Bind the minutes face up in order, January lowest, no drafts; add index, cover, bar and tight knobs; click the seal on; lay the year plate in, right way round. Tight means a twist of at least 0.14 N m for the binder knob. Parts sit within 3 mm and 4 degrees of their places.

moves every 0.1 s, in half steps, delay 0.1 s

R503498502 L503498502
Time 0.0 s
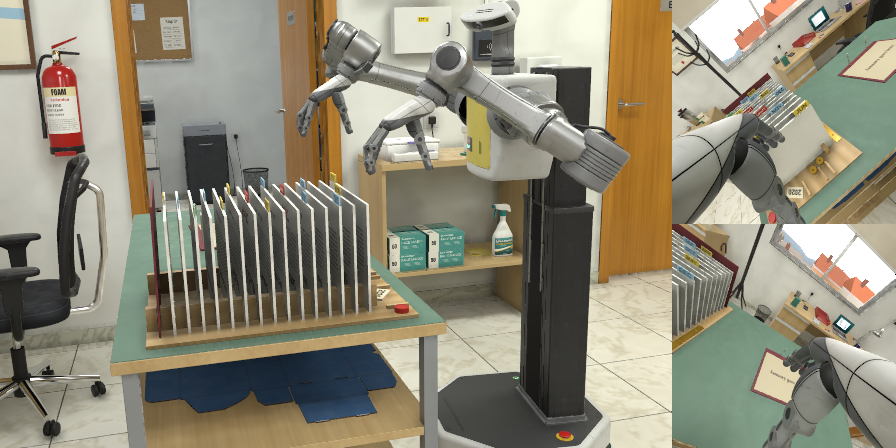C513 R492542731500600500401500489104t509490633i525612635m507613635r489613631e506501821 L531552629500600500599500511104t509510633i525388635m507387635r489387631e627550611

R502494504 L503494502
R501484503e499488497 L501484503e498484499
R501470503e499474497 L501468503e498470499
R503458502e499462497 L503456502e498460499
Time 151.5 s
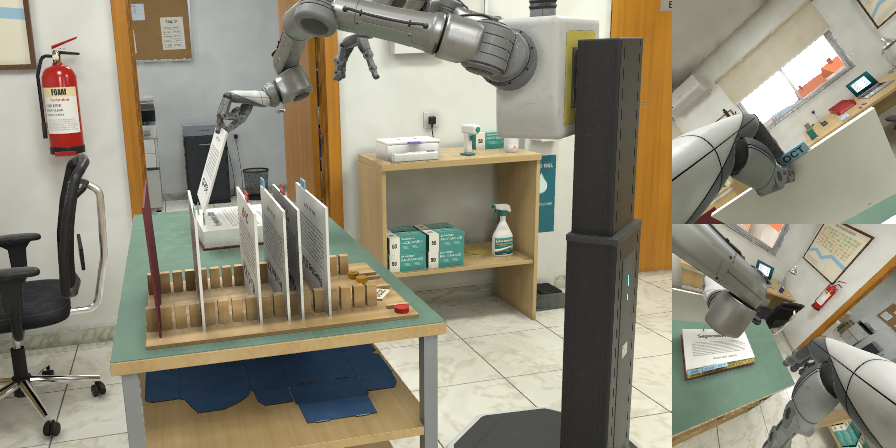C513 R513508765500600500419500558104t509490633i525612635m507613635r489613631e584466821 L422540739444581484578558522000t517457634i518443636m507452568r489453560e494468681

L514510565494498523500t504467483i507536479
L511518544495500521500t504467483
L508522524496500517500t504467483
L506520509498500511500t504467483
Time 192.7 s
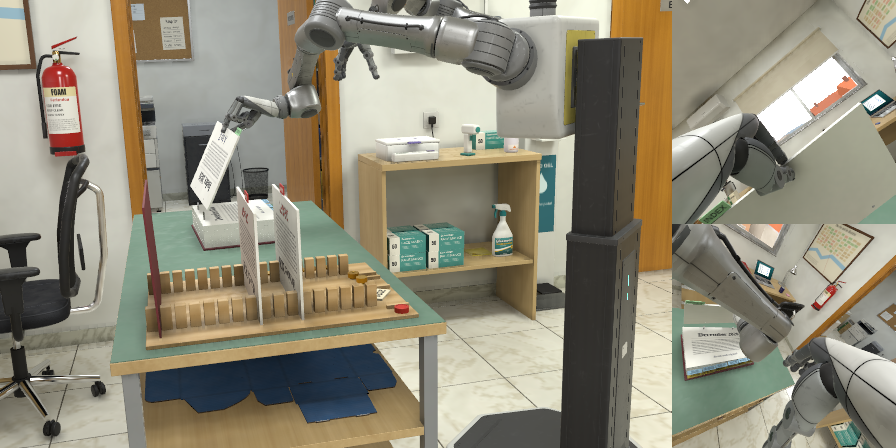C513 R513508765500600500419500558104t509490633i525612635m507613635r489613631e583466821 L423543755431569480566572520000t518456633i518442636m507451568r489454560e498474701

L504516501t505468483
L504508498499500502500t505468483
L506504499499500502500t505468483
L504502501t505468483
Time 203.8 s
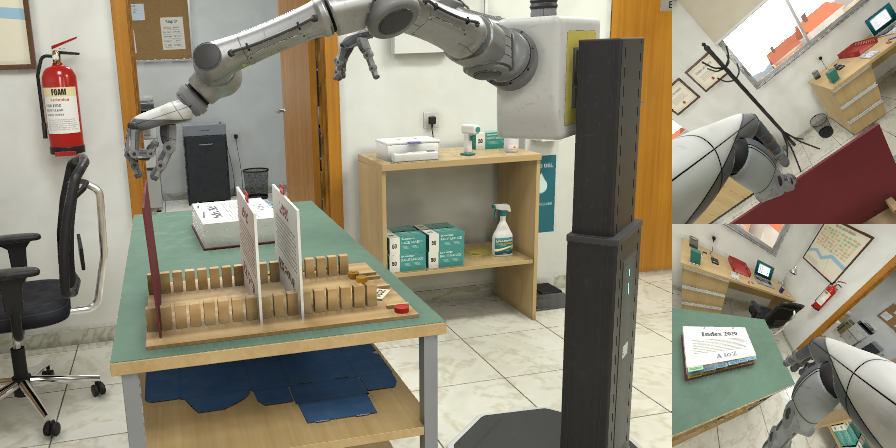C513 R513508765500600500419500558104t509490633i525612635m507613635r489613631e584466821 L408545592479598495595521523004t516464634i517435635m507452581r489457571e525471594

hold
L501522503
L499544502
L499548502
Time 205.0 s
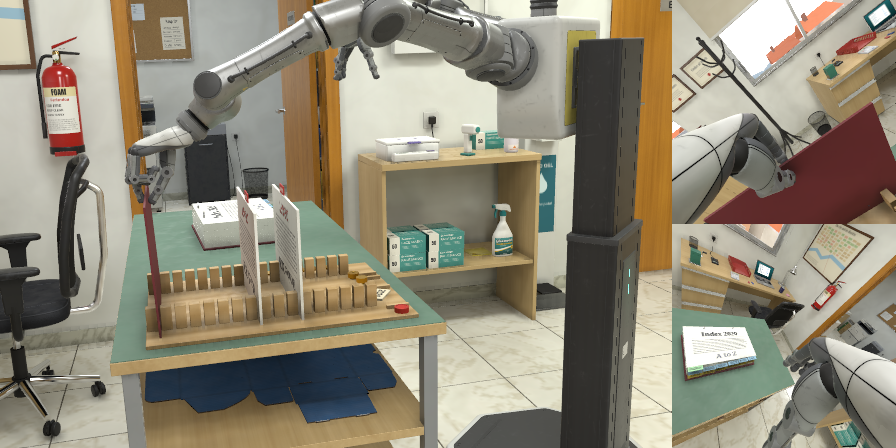C513 R513508765500600500419500558104t509490633i525612635m507613635r489613631e584466821 L407557592480598495595521523000t517459634i518440636m507452581r489457571e520475597

Lt500500499i500503500
Lt501487495i503514494m500501498r500500499
Lt503474488i505526486m500500496r500500497
Lt504465482i507533480
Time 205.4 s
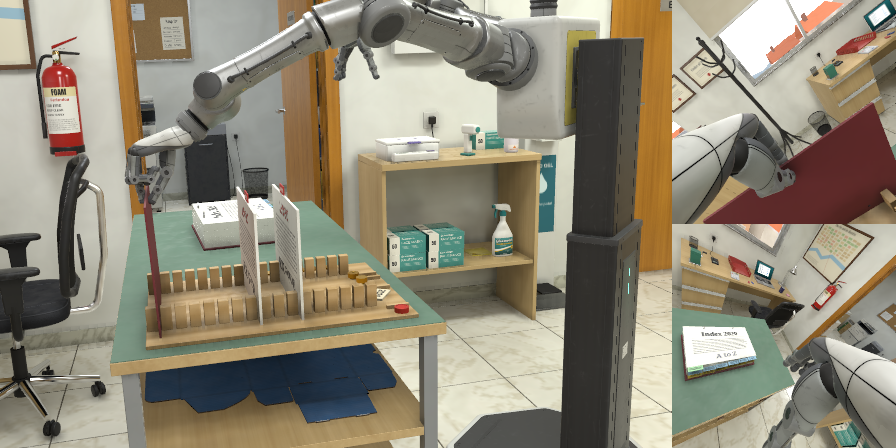C513 R513508765500600500419500558104t509490633i525612635m507613635r489613631e584466821 L407557592480598495595521523000t517458634i518443636m507453580r489457571e520475597

Lt504466483i506532481m500500496r500500497
Lt504467483m500500497r500500497
L508486503t504467483m500500497r500500497
L509458504t504467483m500500497r500500497
L509428508t504467483m500500497r500499497
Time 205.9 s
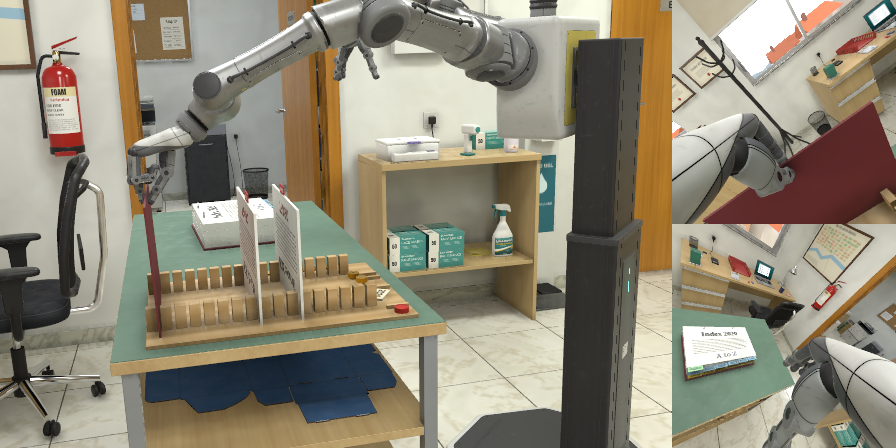C513 R513508765500600500419500558104t509490633i525612635m507613635r489613631e584466821 L407557592480598495595521523000t517457633i518443635m507453574r489456566e520475597

L507408529t504467483m500500497r500499497
L501406556501500503500t504467483m500500497r500499497
L490434590t504467483m500500497
L480468615499500502500t504467483m500499497r500499498
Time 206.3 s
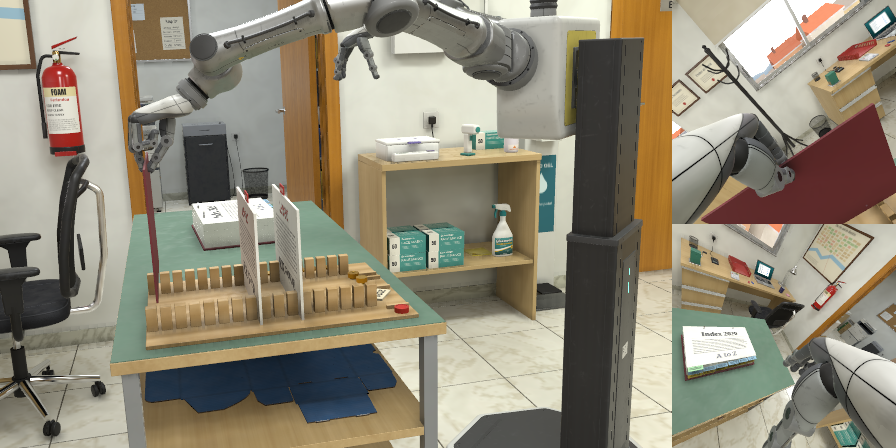C513 R513508765500600500419500558104t509490633i525612635m507613635r489613631e584466821 L407540598479598495595522523000t517457633i518443635m507452570r489455562e525470594

L474486627498500503500t504467483
L474488627498500503500t504467483r500498499e445492559
L477484627499500504500t504467483
L478482625499500504500t504467483
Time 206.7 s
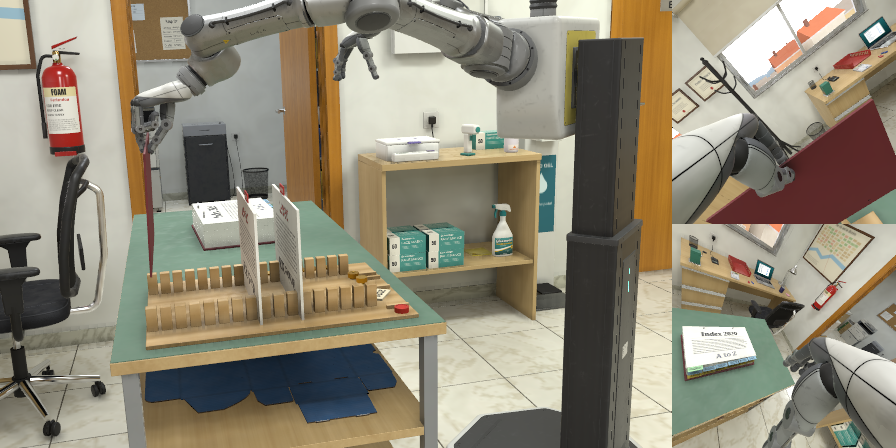C513 R513508765500600500419500558104t509490633i525612635m507613635r489613631e584466821 L401536623477597494594524523000t517457633i518443635m507451568r489454560e517468603

L480484622499500504500t504467483
L478484625498500506500t504467483
L480486626t504467483
L487488626498500506500t504467483
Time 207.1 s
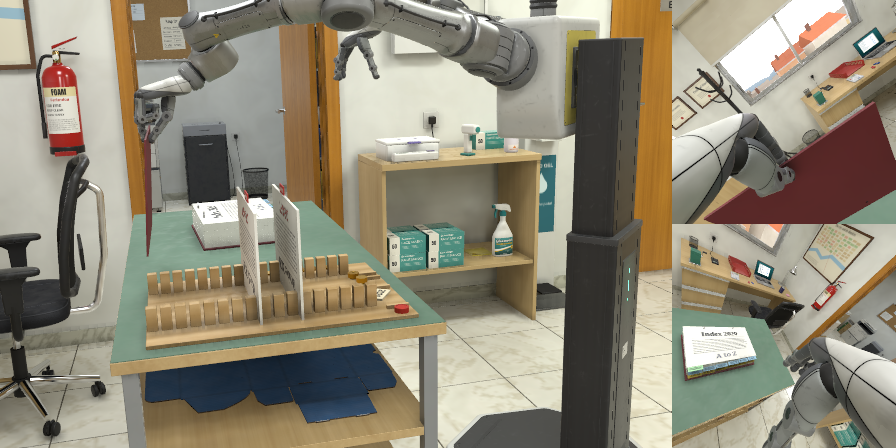C513 R513508765500600500419500558104t509490633i525612635m507613635r489613631e584466821 L395533650473596494593527523000t517457633i518443635m507451568r489453560e507467617

L505492624496500509500t504467483e464490585
L524492625495500514500t504467483
L542494623495498518500t504467483
L553498618495498518500t504467483
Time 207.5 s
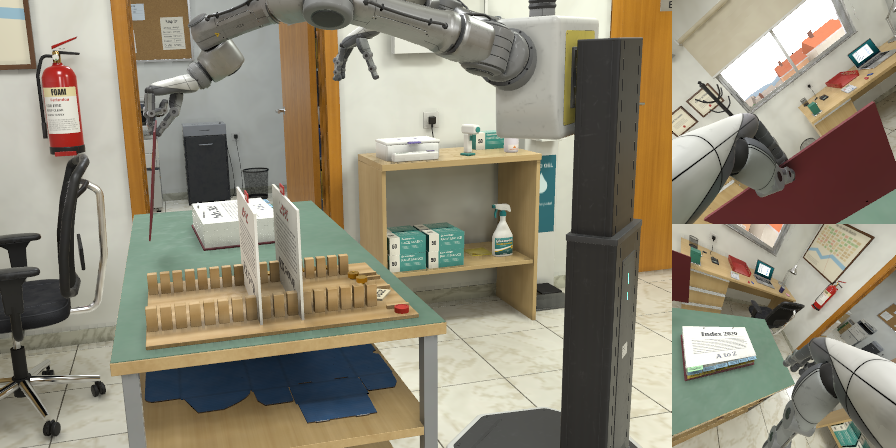C513 R513508765500600500419500558104t509490633i525612635m507613635r489613631e584466821 L394532678467594492592533522000t517457633i518443635m507451568r489453560e499465633

L554500619495498518500t504467483
L553504618495498518500t504467483
L554504619495498518500t504467483
L554502619495496518500t504467483
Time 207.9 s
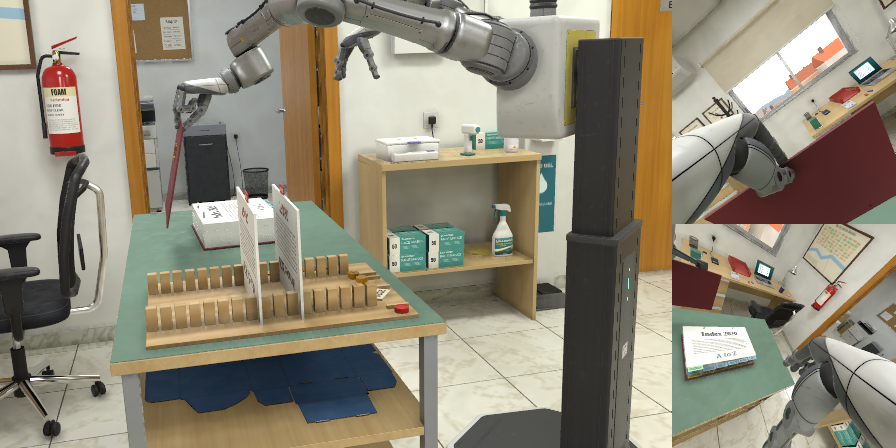C513 R513508765500600500419500558104t509490633i525612635m507613635r489613631e584466821 L404533703455588489586547522000t517457633i518443635m507451568r489453560e495464648

L554502619494496520500t504467483e491510620
L556502618492498519500t504467483
L553500614493498517500t504468483
L551502607496498517500t504468484
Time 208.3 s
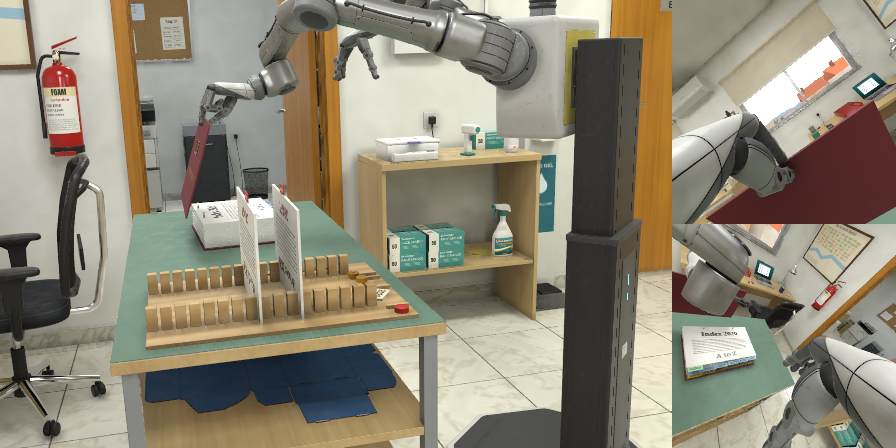C513 R513508765500600500419500558104t509490633i525612635m507613635r489613631e584466821 L414534729443581484578559522000t517457633i518443635m507451568r489453560e494465671

L545502594496498517500t504468484
L540504580495498514500t504468484
L531508565495498514500t504468484
L525514548495500514500t504468484
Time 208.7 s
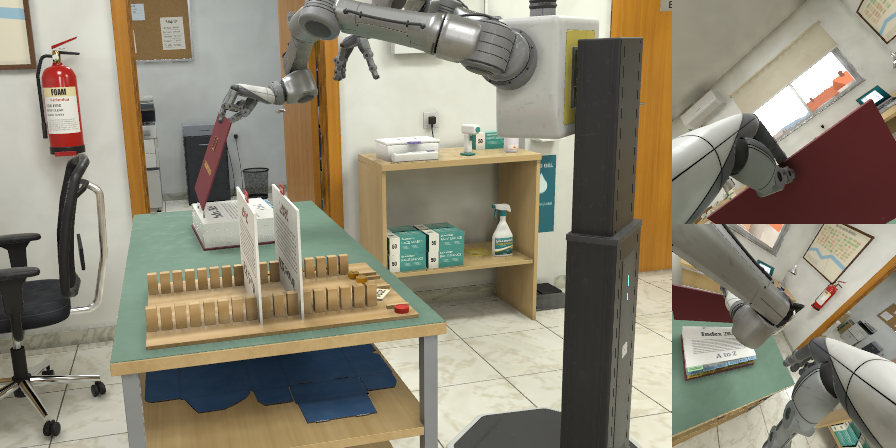C513 R513508765500600500419500558104t509490633i525612635m507613635r489613631e583466821 L423535750435574481571568521000t517456633i518443635m507451568r489453560e496469692

L516520526497500512500t504468484i507533481
L510522510499500509500t504468484e510524536
L506518502498500506500t504468484e510516528
L503508499t503468484e507512522
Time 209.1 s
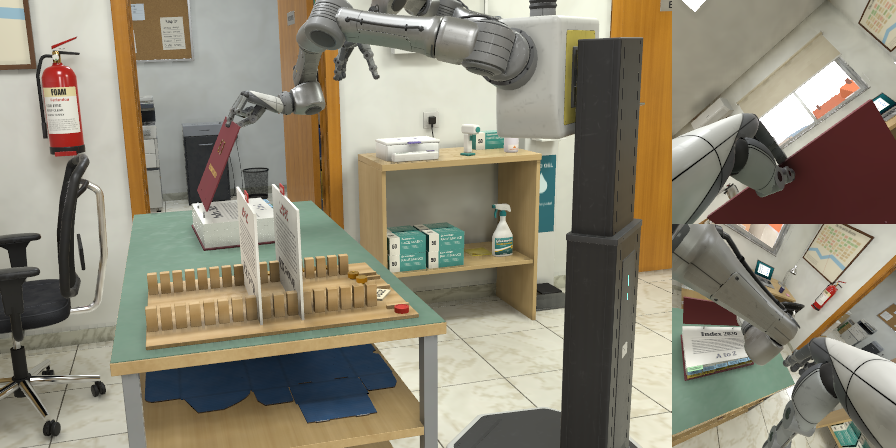C513 R513508765500600500419500558104t509490633i525612635m507613635r489613631e583466821 L426539757430568479565573520000t517456633i518443635m507451568r489453560e499474702

L503502499t503468484e505506513
L504500498t503468484
Lt503468484
Lt503468484
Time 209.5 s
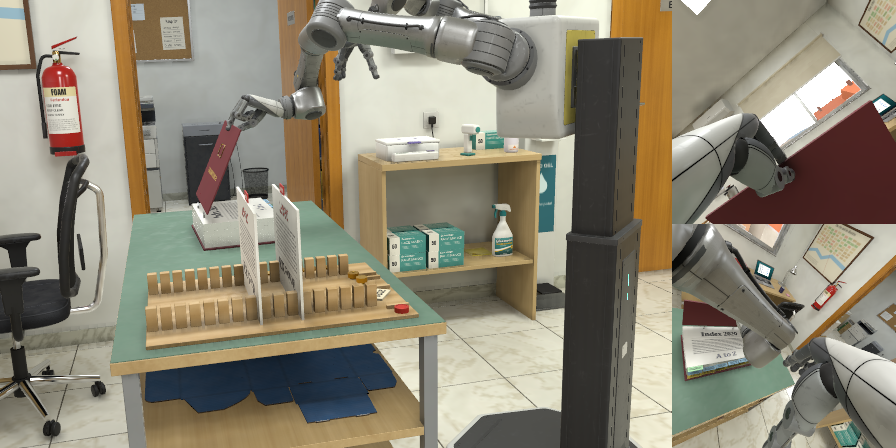C513 R513508765500600500419500558104t509490633i525612635m507613635r489613631e583466821 L426541757429567478564574519000t517456633i518443635m507451568r489453560e499475704

Lt503468484i507533480
Lt503468484
L504496501t503468484
Lt503468484
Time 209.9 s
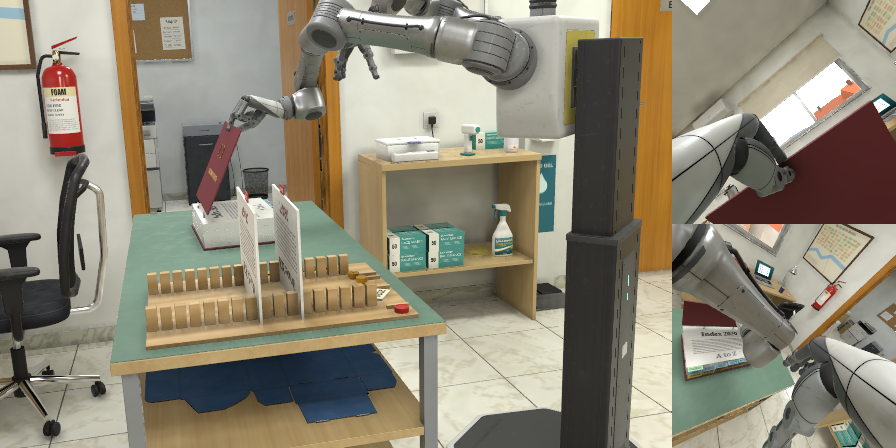C513 R513508765500600500419500558104t509490633i525612635m507613635r489613631e583466821 L426541756429567478564574519000t517456633i518443635m507451568r489453560e499475704

Lt503468484
Lt503468484
L504496498t503468484
L502496497t503468484
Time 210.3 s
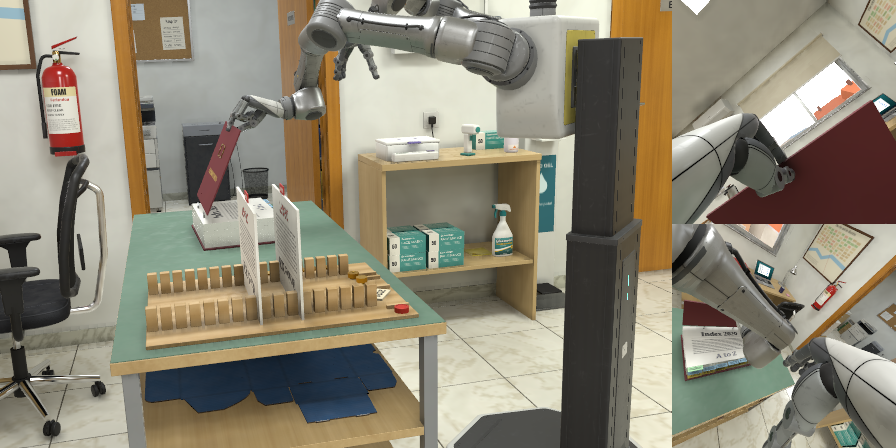C513 R513508765500600500419500558104t509490633i525612635m507613635r489613631e583466821 L426541757429567478564574519000t517456633i518443635m507451568r489453560e499475705

Lt503468484
Lt503468484
Lt503468484
Lt503468484
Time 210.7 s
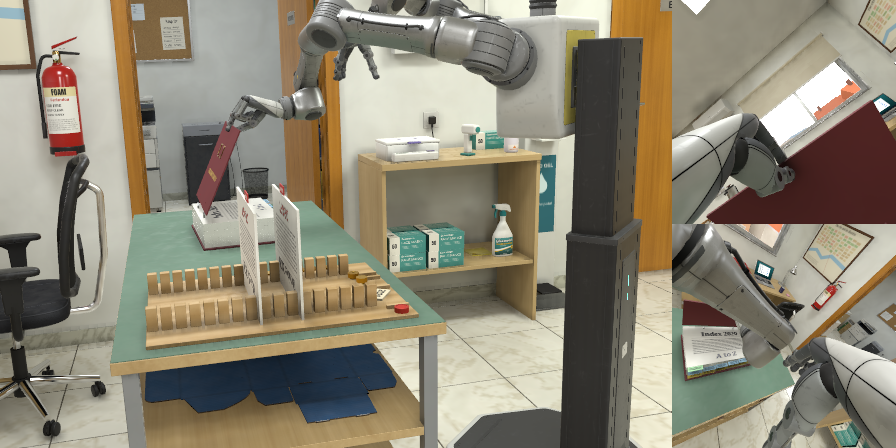C513 R513508765500600500419500558104t509490633i525612635m507613635r489613631e583466821 L426541756429567478564574519000t517456633i518443635m507451568r489453560e499475704

L498494496501500503500t503468484
L488490489499500504500t503468484
L483502486498500506500t503468484
L485528490498500506500t503468484
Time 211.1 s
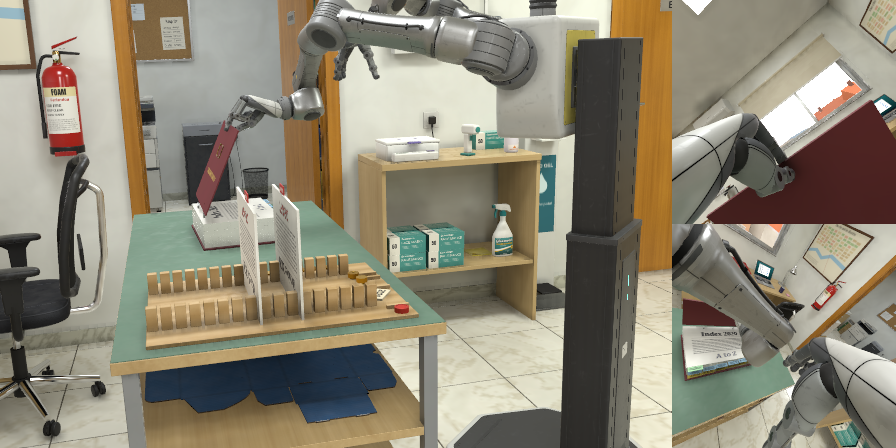C513 R513508765500600500419500558104t509490633i525612635m507613635r489613631e583466821 L424541755428566478563575519000t517456633i518443635m507451568r489453560e499475704

L512548501498500506500t503469484
L553554514497500508500t503468484
L578552524497500512500t503468484e527538560
L578550524495500514500t503469484i507534480e533542566
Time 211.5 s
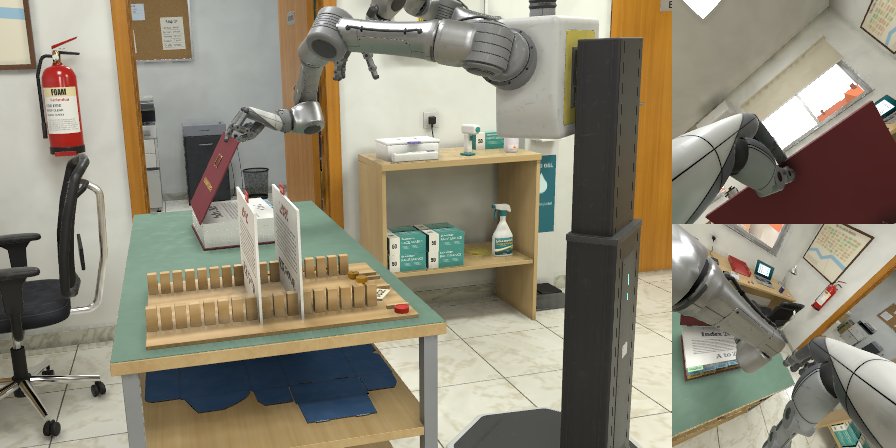C513 R513508765500600500419500558104t509490633i525612635m507613635r489613631e583466821 L426550755426563477560578518000t518456633i518443635m507451568r489453560e500482707

L567546522495500514500t503469484e529550556
Re501504503 L561550517495500514500t503468484e534552557
L555552515495500514500t503468484e539556560
L551554518495498514500t503468484i507533481
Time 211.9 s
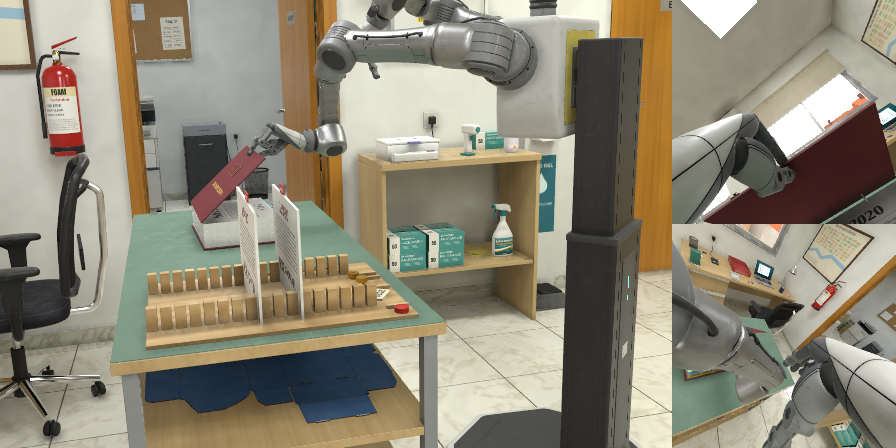C513 R513508765500600500419500558104t509490633i525612635m507613635r489613631e583466821 L440561760420554476552584516000t517457633i518443635m507451568r489453560e506490720

L546558517497498512500t503467484i507532481
L541562514497500512500t503467483
L534564511497500512500t504466483
L524564507497500512500t504466483
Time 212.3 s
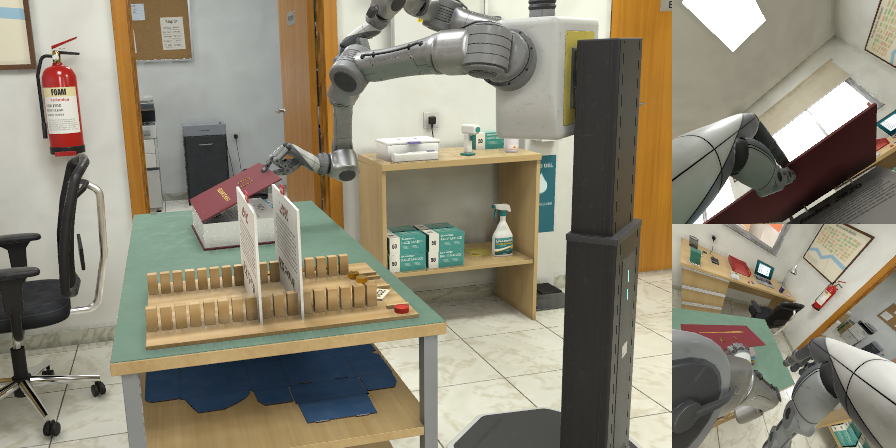C513 R513508765500600500419500558104t509490633i525612635m507613635r489613631e583466821 L448575763415546474544589513000t517458634i518444635m507451568r489453560e514505728

L515548503t504466483
L509520501499502502500t504465482
Lt504465482
Lt504465482
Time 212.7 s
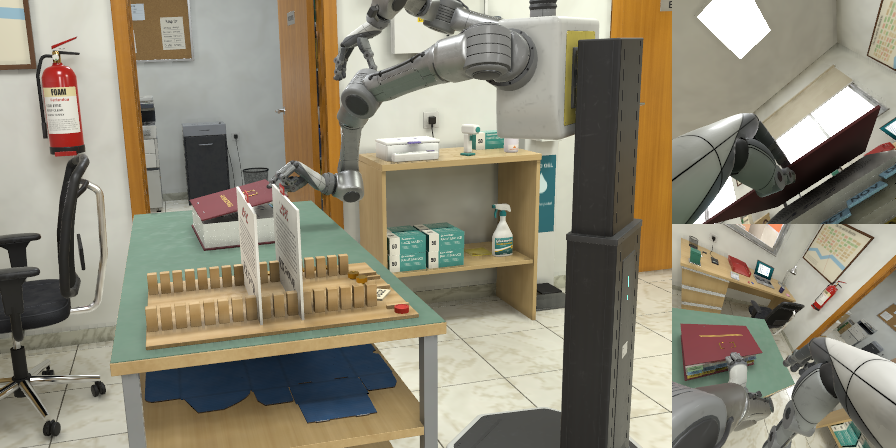C513 R513508765500600500419500558104t509490633i525612635m507613635r489613631e584466821 L451585764412540473538592512000t517458634i518445634m507451568r489453560e519519731

Lt504465482
L506502499t501481493i503516493
L508510498t500499500i500501500
L506520499501500496500t500501500i500499500
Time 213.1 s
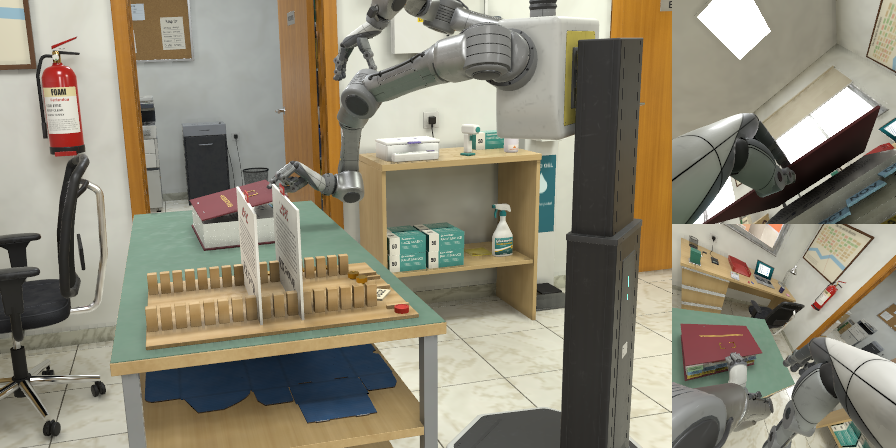C513 R513508765500600500419500558104t509490633i525612635m507613635r489613631e584466821 L451585764412540474538592512000t517459634i518444635m507451568r489453560e519519731

L499530497501500491500
L499526497503500488500t500499499i500499499
L506510499505500486500t500499499i500498500
L506498499505500486500t500502499i499495500m500500501
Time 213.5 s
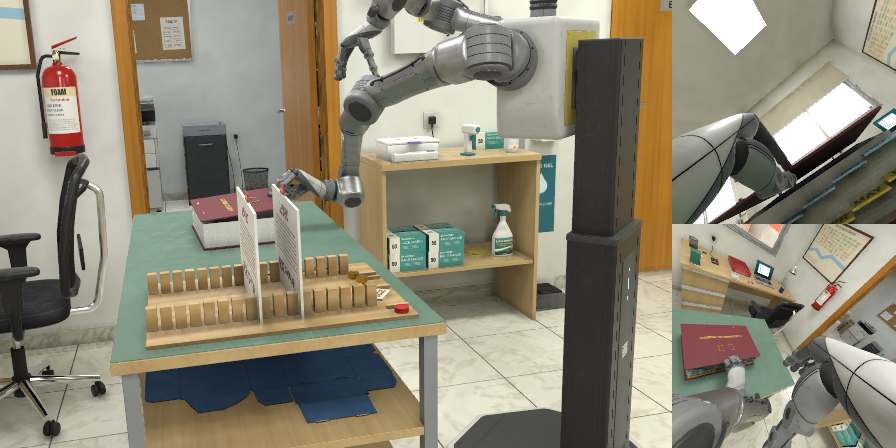C513 R513508765500600500419500558104t509490633i525612635m507613635r489613631e584466821 L451591764414545474543589513000t516463635i518443635m507451568r489453560e520523730

L499494497503500488500i499493500m500500502r500502505
L507492500505500482500i499494501m500501508
L532494507509500472500m500501505r500501506
L553488512510500471500m499501507r500501506
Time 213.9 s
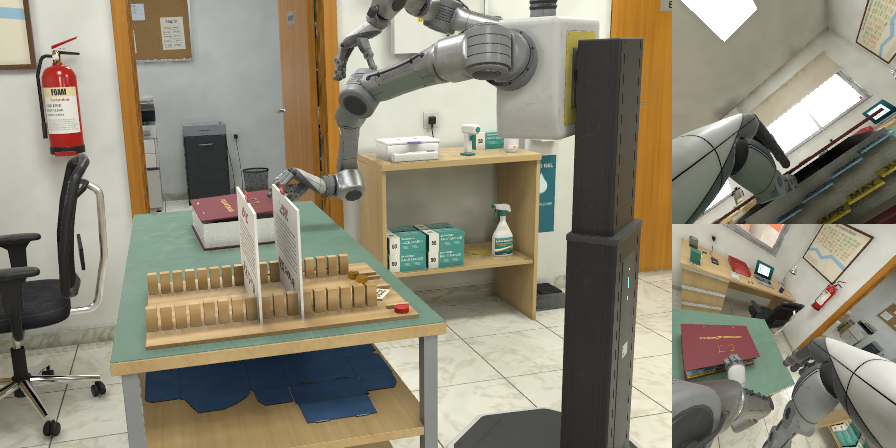C513 R513508765500600500419500558104t509490633i525612635m507613635r489613631e584466821 L452592764420555476553584516006t516466634i517436635m507452571r489455564e517517729

L561476513507500476500t500498500m499500506r500501505
L548452504506498473500r500501504
L528424487509498465500
L511404473512500457500m500500501e437386418
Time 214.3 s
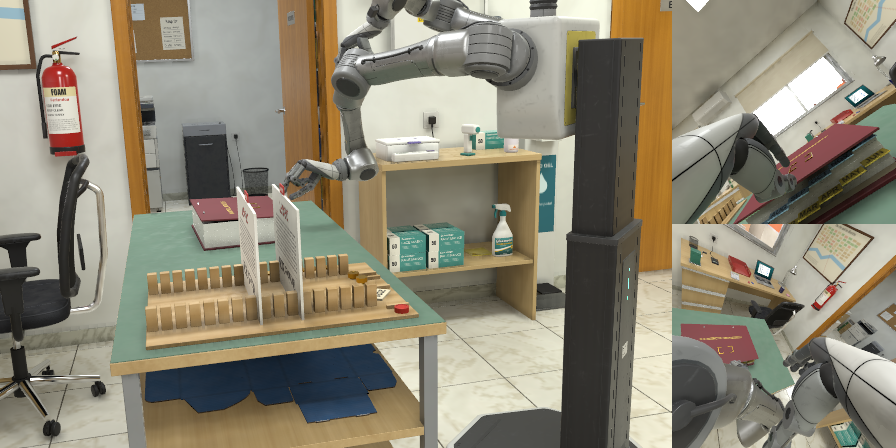C513 R513508765500600500419500558104t509490633i525612635m507613635r489613631e584466821 L464587766433571480568570520004t516464634i517435636m506453579r489456570e512503727

L504420473510500463500e445422417
L501458484505498482500
hold
L501498503
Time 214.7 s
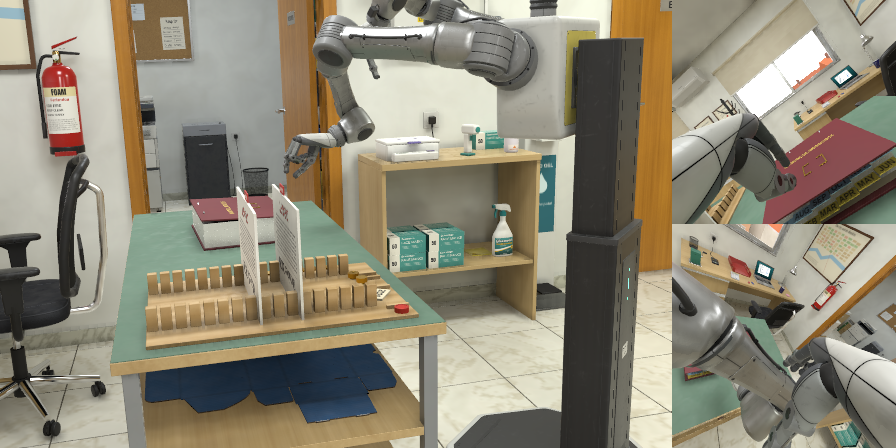C513 R513508764500600500419500558104t509490633i525612635m507613635r489613631e584466821 L466573762451586486582551525004t516464634i517435636m507453580r489456571e502485713

L502498504500500500500
L503498499
hold
hold
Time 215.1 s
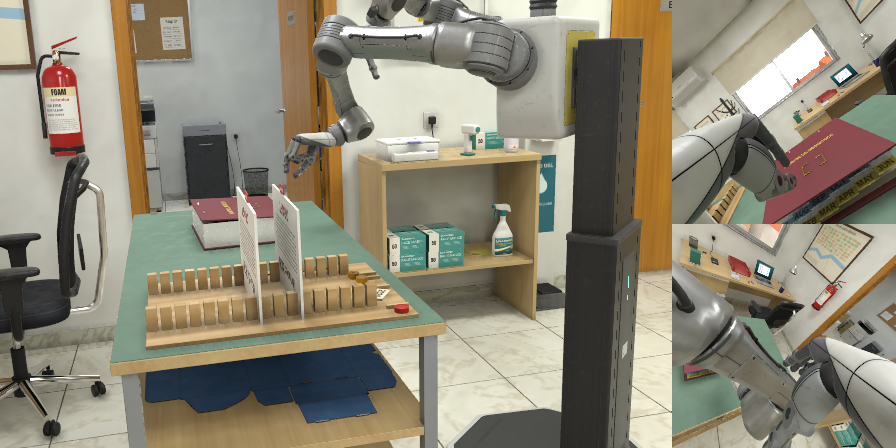C513 R513508765500600500419500558104t509490633i525612635m507613635r489613631e584466821 L466573763451586485582551525004t516464634i517435636m507453580r489456571e502485713

hold
hold
hold
L474504492500508500500t500497500i500503500
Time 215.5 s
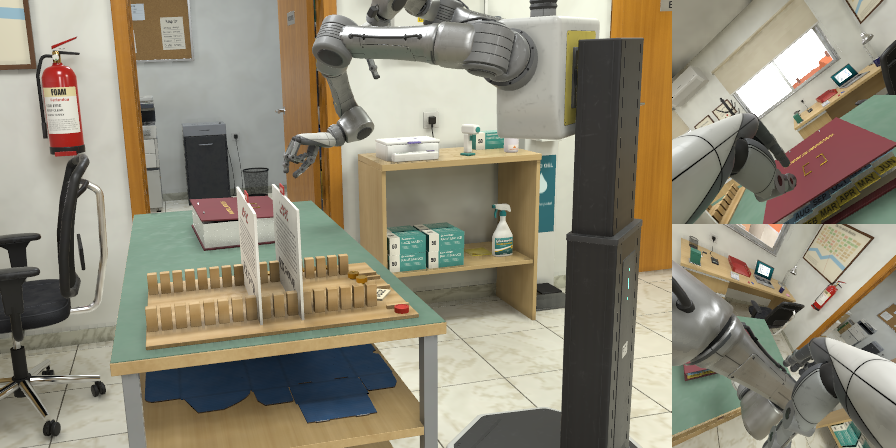C513 R513508765500600500419500558104t509490633i525612635m507613635r489613631e584466821 L465573763451586485582551525004t516464634i517435636m507453580r489456571e502485712

L442510485499514497500t501496500i501505500
L418516478501520496500t501496500i501505500
L407518473501522496500t501496500i501505500
L404520474501524496500t500496500i500505500
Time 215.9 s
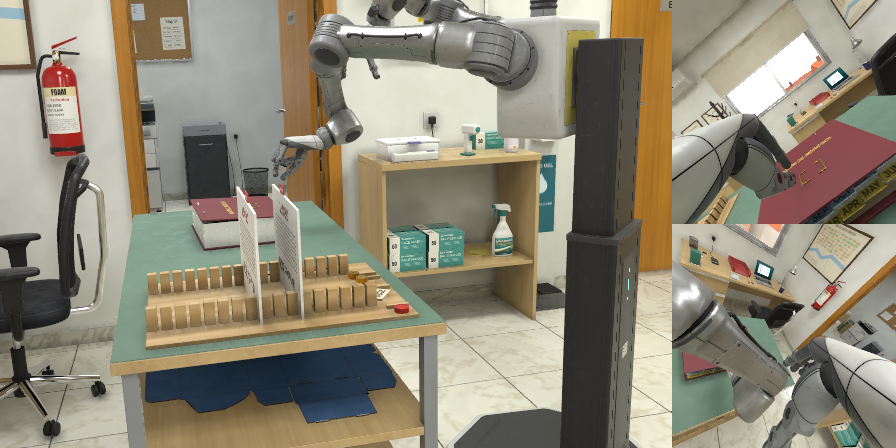C513 R513508765500600500419500558104t509490633i525612635m507613635r489613631e584466821 L455575761452587489585549517000t517461634i518439636m507453580r489456571e499485707

L403518475502526497500t501496500i500505500
L403518475502526497500t501496500
L404518474502524497500t500498499i501505498
L404518474502524497500t500494498i501507498m500500497r500500497
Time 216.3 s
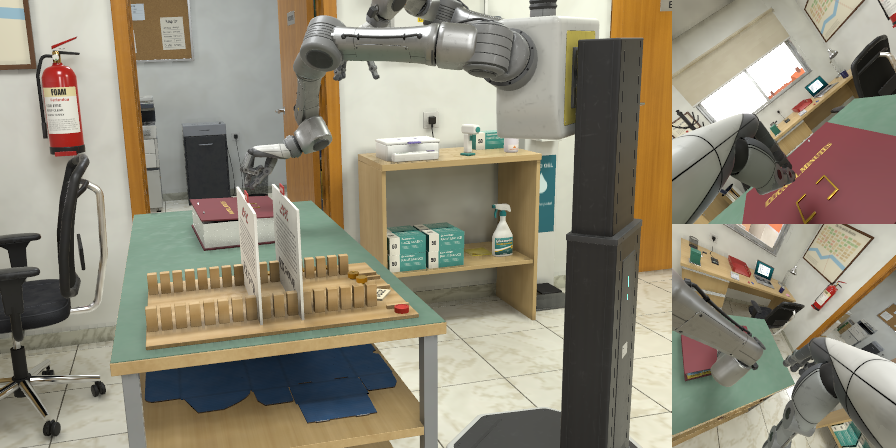C513 R513508765500600500419500558104t509490633i525612635m507613635r489613631e584466821 L433580756454589498589546502000t517457635i518444636m507453580r489456571e494487696

L404518474502526497500t501495499i501503499
L403516475501526498500i500501500
L409516477501524498500t501493499i501504499m500500498r500500499
L424512480501520498500t501494498m500500498r500500498
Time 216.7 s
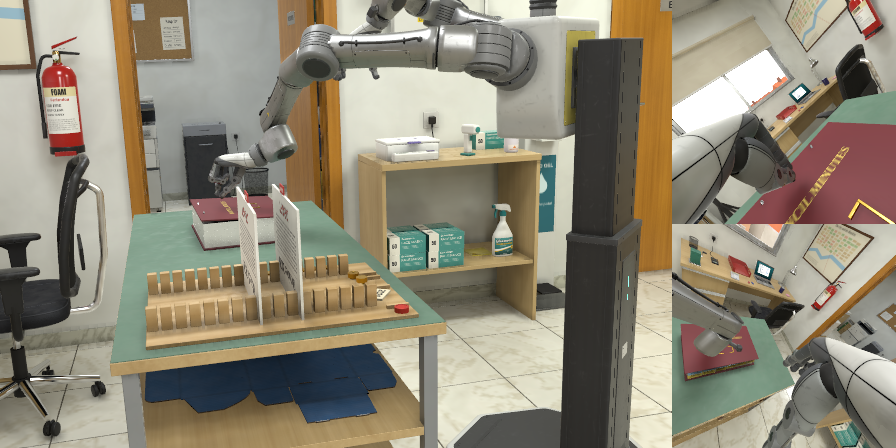C513 R513508765500600500419500558104t509490633i525612635m507613635r489613631e584466821 L412585751457590506589543486000t517457635i518444636m507453577r489456568e492493688

L445510485501514498500t501495498i501505498m500500498
L472516491503508499500t501496499
L493522496502504501500t501496499i500503499
L499516497t501498499i500499500m500500502r500500502
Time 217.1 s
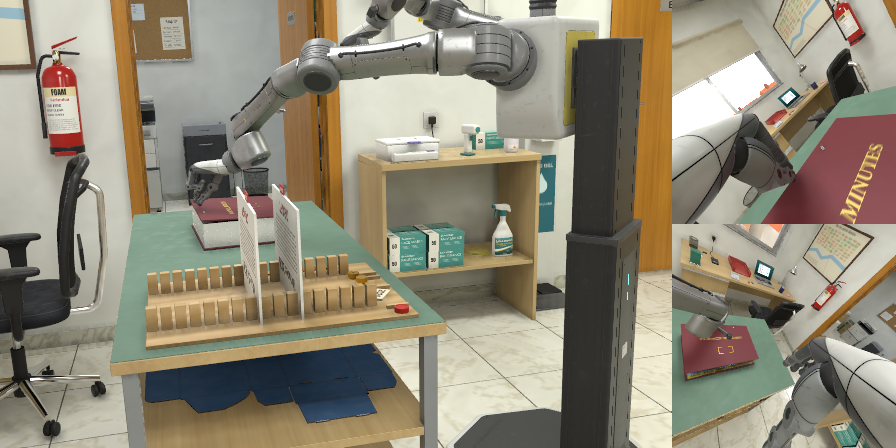C513 R513508765500600500419500558104t509490633i525612635m507613635r489613631e584466821 L399589748460591511588541477000t517458635i519446635m507453575r489456566e492500688

Lt500498499i499498500m500500503r500500503
L506510499t501495498i501502499m500500504r500500503
L507510500t503485494i503513494m500500501r500500501
L503506502t503484494m500500497r500500497
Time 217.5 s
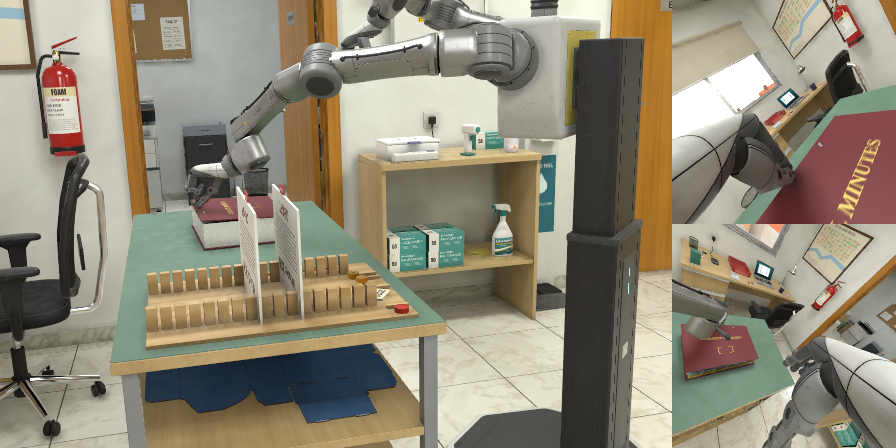C513 R514508765500600500419500558104t509490633i525612635m507613635r489613631e584466821 L399591748459591511588542476000t517458635i518446635m507453578r489456569e492503689

L499496502t503486495i501509496
L505496496t502490497i499505498m500500497r500500497
L512498493t501493497i498504497m500500497r500500497
Lt501498499i499501499m500500497r500499497
